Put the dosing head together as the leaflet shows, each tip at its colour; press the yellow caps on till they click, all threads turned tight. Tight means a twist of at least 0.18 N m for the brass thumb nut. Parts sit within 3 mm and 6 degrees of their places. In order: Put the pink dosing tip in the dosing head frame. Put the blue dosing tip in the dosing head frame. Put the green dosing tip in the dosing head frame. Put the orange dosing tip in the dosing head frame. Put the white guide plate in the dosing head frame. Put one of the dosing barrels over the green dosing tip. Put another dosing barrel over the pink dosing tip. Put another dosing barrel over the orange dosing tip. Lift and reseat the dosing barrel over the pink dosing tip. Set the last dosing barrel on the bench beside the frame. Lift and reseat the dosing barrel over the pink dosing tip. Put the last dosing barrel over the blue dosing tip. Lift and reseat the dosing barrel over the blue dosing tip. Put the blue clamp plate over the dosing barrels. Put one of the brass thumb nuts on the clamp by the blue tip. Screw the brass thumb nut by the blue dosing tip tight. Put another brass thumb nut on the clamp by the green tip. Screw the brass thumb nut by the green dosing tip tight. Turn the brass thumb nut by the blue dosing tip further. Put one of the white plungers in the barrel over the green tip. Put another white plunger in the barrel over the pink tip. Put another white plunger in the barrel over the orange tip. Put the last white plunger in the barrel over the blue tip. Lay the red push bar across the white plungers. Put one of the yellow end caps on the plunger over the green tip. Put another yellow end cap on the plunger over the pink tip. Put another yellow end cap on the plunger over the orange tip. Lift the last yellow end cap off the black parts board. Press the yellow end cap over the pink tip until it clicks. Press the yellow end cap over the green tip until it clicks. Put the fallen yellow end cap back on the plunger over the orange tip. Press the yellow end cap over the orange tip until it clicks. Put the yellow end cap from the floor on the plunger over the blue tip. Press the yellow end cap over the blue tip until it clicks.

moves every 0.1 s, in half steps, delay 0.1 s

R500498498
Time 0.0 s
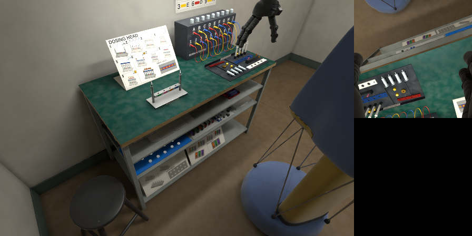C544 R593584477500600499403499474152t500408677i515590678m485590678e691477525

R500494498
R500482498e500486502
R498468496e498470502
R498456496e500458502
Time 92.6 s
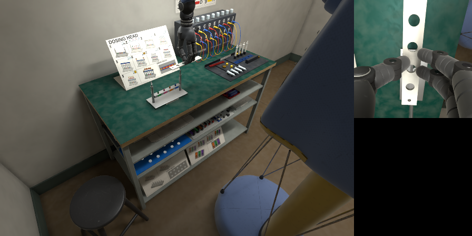C544 R503616492501600500562499422009t500484677i515516678m485516678e595495531

R417504449
R434510458
R457520472
R481518487
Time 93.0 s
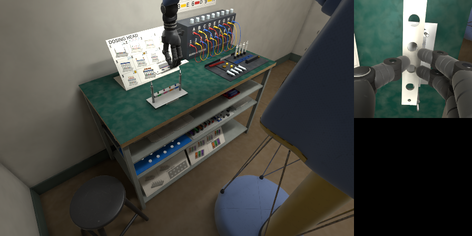C544 R487618482501600500562499422009t500484677i515516678m485516678e582499523

R494508494
hold
hold
hold
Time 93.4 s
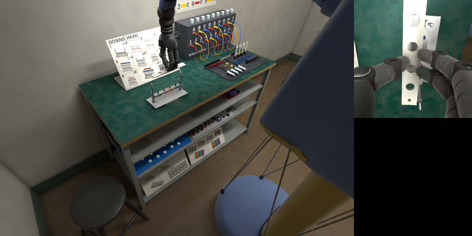C544 R485620481500600500562500422009t500484677i515516678m485516678e581500522

R492498471
R485500447500502500500
R483500441
R487498453502500498500
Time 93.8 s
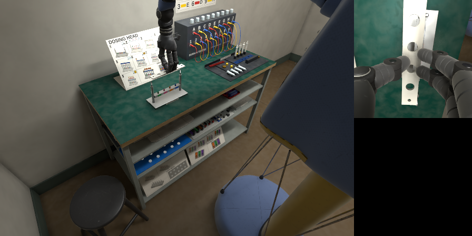C544 R483620474500600500562500421009t500484677i515516678m485516678e576501519

R493498474
R499500490
hold
R502502500
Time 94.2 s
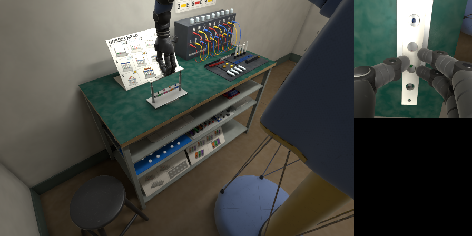C544 R482620470501600501562500421009t500484677i515516678m485516678e574501516

R500508498
R500512496
hold
R500500498
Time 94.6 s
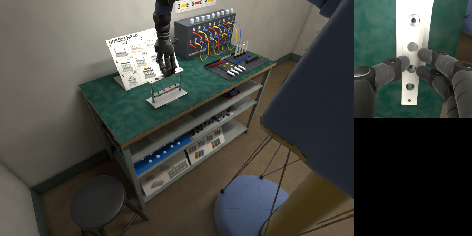C544 R482623470501600500562500421009t500484677i515516678m485516678e573503517

hold
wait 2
R500508498e496504498
R500516498
R500514498
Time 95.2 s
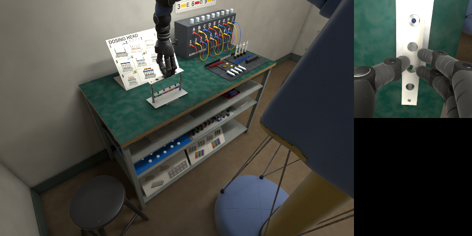C544 R482624470501600501562500421009t500484677i515516678m485516678e573503517

R500508498
R502502498
R504500498500498500500
R500500496500500500500
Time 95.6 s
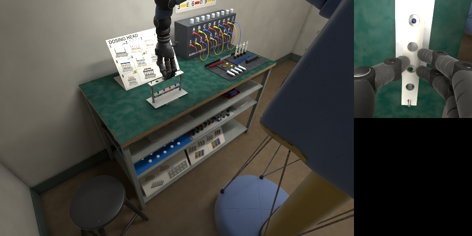C544 R482626470501600500562500422009t500484677i515516678m485516678e573504517

R494500494500504500500
R494500496500502500500
R498498500500496500500
R504498500500498500500
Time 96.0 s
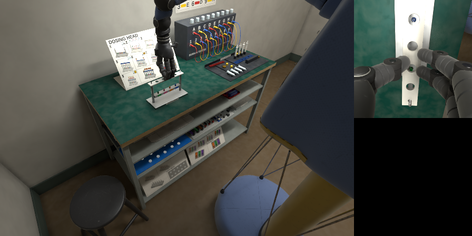C544 R481626470501600500562500421009t500484677i515516679m485517678e573504517

R508500496502504500500
R504500494502502500500
R500498494500496500500
R498498500500500500500
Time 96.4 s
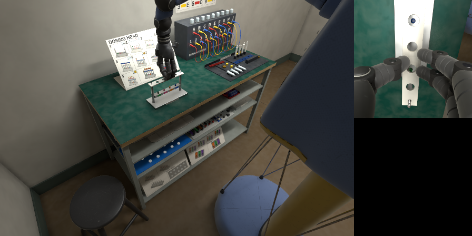C544 R482627469501600501562500421009t500484677i515516678m485516678e573504517

R498498504500504500500
hold
R500498498500498500500
R500502496
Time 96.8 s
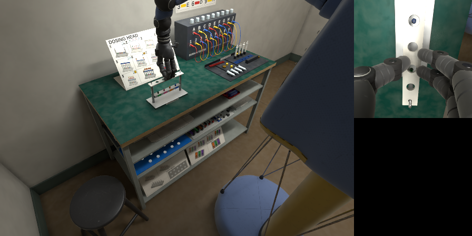C544 R482627470501600500561500421009t500484677i515516679m485517678e573505517

R500506496
R500508496
R500506496
hold
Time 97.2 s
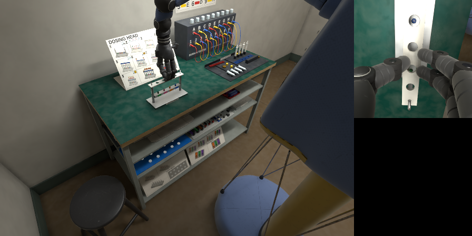C544 R482628470501600500562500421009t500484677i515516679m485517678e572506517

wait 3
Rt500508497i500493497m500494498
Rt500501498i500498498m500499499
Rt500494499i500504499m500504500
Rt500492500i500506500m500506500
R500498498t500492501i500507501m500506501
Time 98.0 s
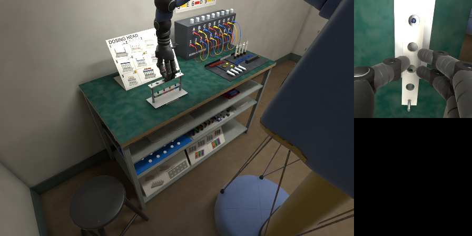C544 R482629470501600500562500421013t500482676i515517677m485518677e572506517

Rt500496501
Ri500502500
hold
R500488498
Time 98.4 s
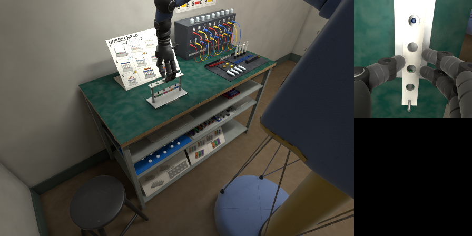C544 R482628470501600500562500421024t500476677i515523678m485522678e572506517

R500470498500502500500
R514454507500508500500e516466501
R539446520502516498500e536436504
R562452535502524498500e555442521
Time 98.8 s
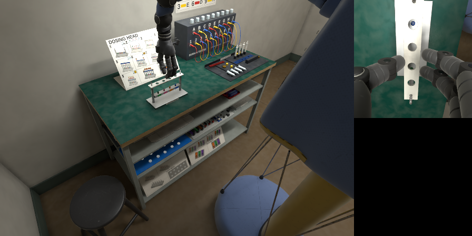C544 R486620472501600501556500417024t500476677i515523678m485522678e577497518

R580472546502528498500e568474546
R585492553502532498500e569498556
R587502555502534496500e569508556
R589508555502538496500e571506552
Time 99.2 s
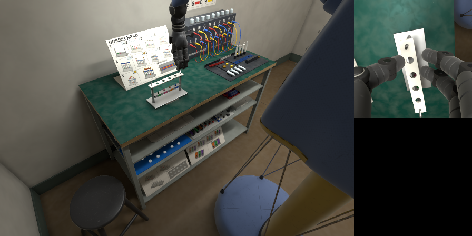C544 R504617484502600502535501406024t500476677i515523678m485522678e593493529

R585512551504540496500e566480534
R585514549504540496500e564480530
R585516549504540498500e568502538
R585520553504542498500e572518544
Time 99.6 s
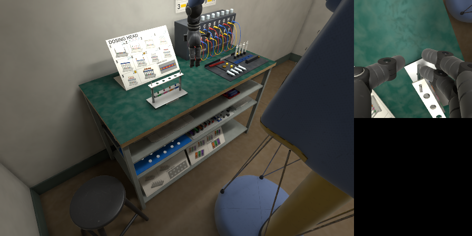C544 R524620496504600504505504400024t500476677i515523678m485522678e609491537

R585522555504544498500e572522542
R583522551504542498500e570522538
R583524549506542496500e568524536
R583524549506542498500e570524532
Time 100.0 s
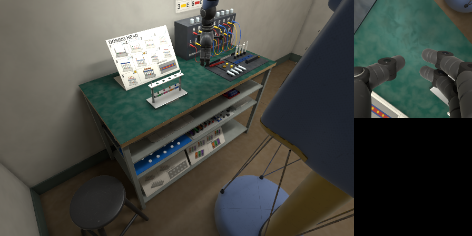C544 R543626508507600505471507404024t500476677i515523678m485522678e626495546

R581526549506540498500e574526532
R585528551506540498500e576528530
R583530549506538498500e575528526
R581532549506536498500e575528524
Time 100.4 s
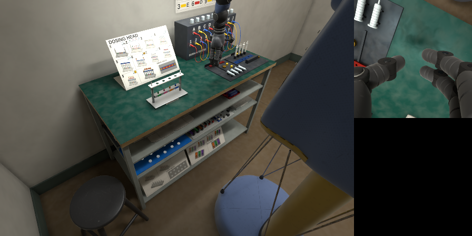C544 R562633520509599507444511418024t500476677i515523678m485522678e644500553

R580534546506532500500e575530520
R578536546506530500500e577532518
R572538544504526500500e573534516
R556536533504520498500
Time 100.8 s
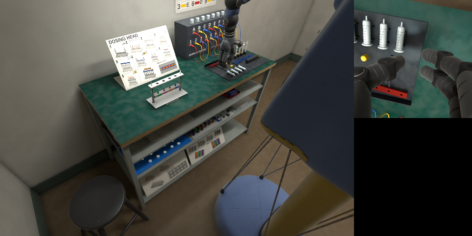C544 R579642531510599508426513434024t500476677i515523678m485522678e660507557

R533532518504512498500
R512522505
R502508500502502500500
R500498498
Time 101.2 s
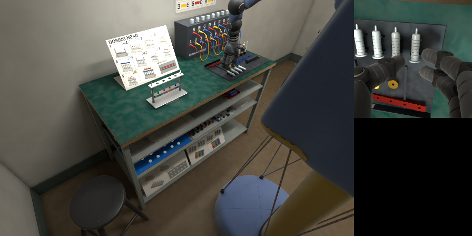C544 R584647534511599509423514438024t500476677i515523678m485522678e663511558

R500496496500500500500
hold
R500498498
R500508496
R498526494500498500500
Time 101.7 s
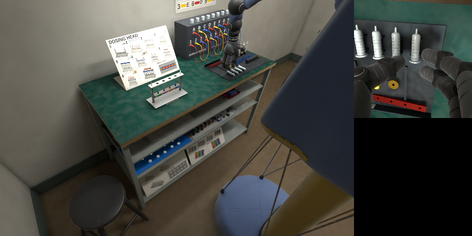C544 R584647534511599509422514438024t500476677i515523678m485522678e663511558

R498538494
R500536494
R500526496e496518504
R500516496e498510502
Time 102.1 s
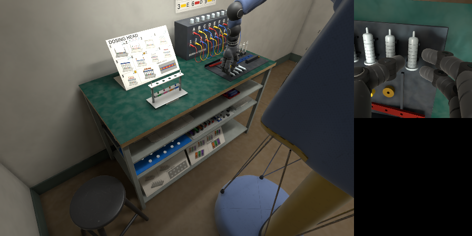C544 R584655533511599508423514438024t500476677i515523678m485522678e661516559

R500506496
hold
R500498498
hold
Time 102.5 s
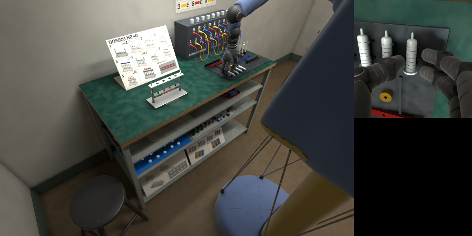C544 R584657533511599508423514438024t500476677i515523678m485522678e661517559

hold
Rt500505500i500495500m500495500
hold
Rt500502500i500495500m500495500
Rt500499500i500495500m500495500
Ri500495500m500499500
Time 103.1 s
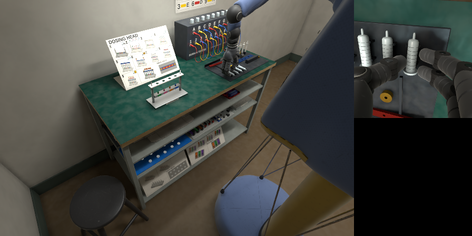C544 R584657533511599509423514438017t500478677i515518678m485518678e661517559

Ri500495500
Ri500495500
Ri500495500
Rt500503499i500499499m500498499
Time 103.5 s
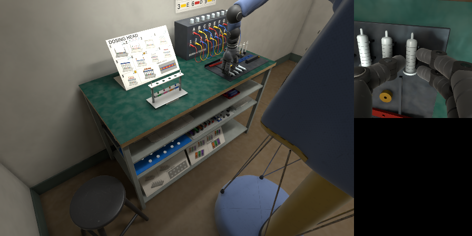C544 R584657533511599509423514438016t500477677i515513679m485518679e661517559

Rt500507497i500497498m500495498
Rt500510496i500495497m500493497
Rt500511496i500493497m500492497
R498492498
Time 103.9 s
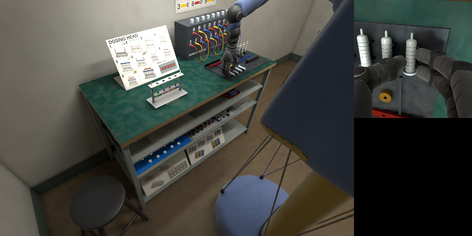C544 R584657533511599508423514438013t500479676i515512678m485516678e661517559

R498484496
R494470494500498502500t500509497i500493497
R485454487500496506500
R465442476501494510500
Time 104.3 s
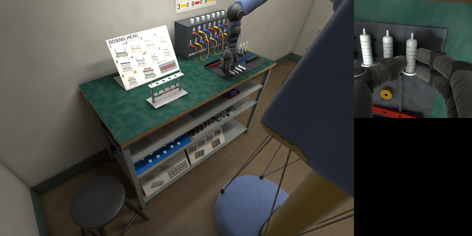C544 R583653533510599508424513437012t500479676i515512678m485516678e663514558

R440438465501490516500e494470492
R422442454501486518500e484474493
R419448451501484522500e486482493
R419454449501484524500
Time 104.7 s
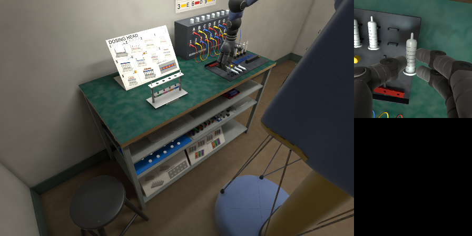C544 R568640524497599510428504430012t500479676i515512677m485516678e659507556

R419456449503482526500
R417458447504482528500e490502499
R415462447504482528500e488506501
R415462447504480530500e486510499
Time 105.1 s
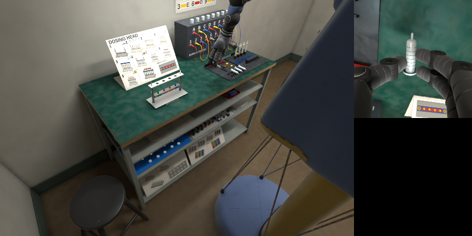C544 R550631514476597511438494422012t500479676i515512677m485516678e654506556

R415464445506480530500e488514503
R417468447508480531500e482520503
R417468447510480533500e482526505
R417470447510482533500e476528505
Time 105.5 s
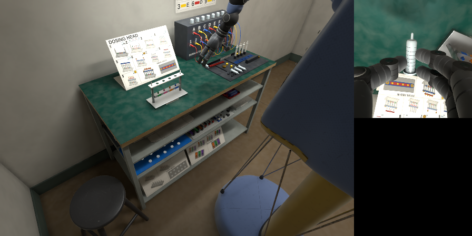C544 R530623502454588511453487413012t500479676i515512677m485516678e647507555

R415470445512482533500e470534504
R413472445512484531500e464540504
R413474445512484531500e458546502
R413476445514484531500e458550502
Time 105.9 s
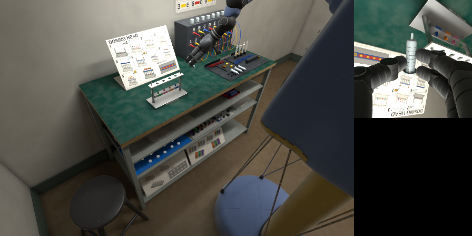C544 R511617491435575511468486406012t500479676i515512677m485516678e636513555

R413478443516486531500e454558501
R413480441516488531500e450564499
R411482441514488529500e446564495
R411486441515490527500e442566491
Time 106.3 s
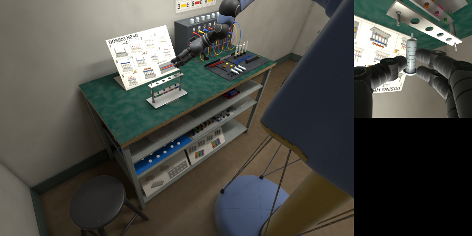C544 R491612479419558511480492402012t500479676i515512677m485516678e622522553

R409490439515490527500e441572489
R417504439515492525500e441574485
R427522440513494521500e439572479
R452534453509496517500e453558481
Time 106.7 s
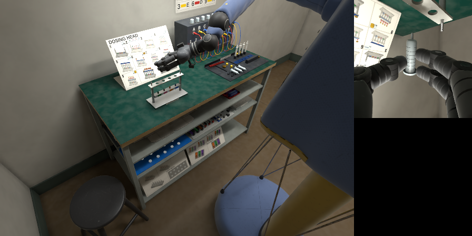C544 R471611466410542511487500401012t500479676i515512677m485516678e606536548

R487540475505496510500
R506532494
R506514498
R500502498500500502500
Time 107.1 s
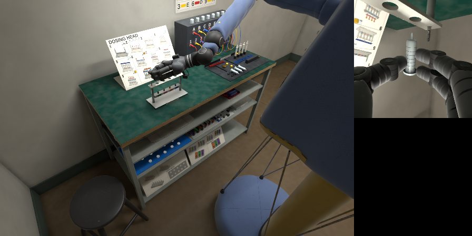C544 R468618461407536511489502401012t500479676i515512677m485516678e603541547

hold
hold
R500506496498500500500
R500512494496502498500
